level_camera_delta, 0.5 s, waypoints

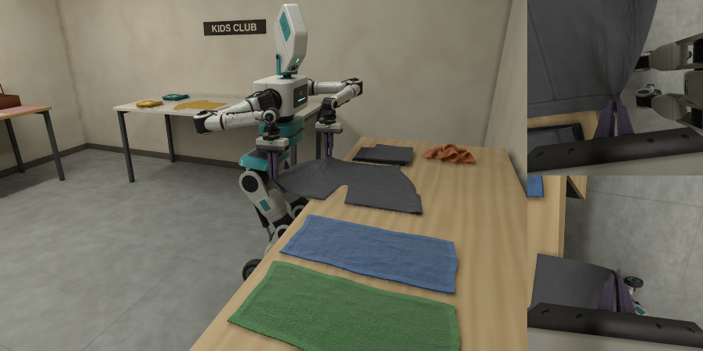R 26 571 1454, 2 100 -3, -90 3 43, 6. L 315 595 1801, 2 100 0, -91 2 42, 8. Base. Camera 1436, -1 36 93, 100 3 0

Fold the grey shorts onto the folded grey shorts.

R527432488492500495494 L510471496501500502497 B500500500
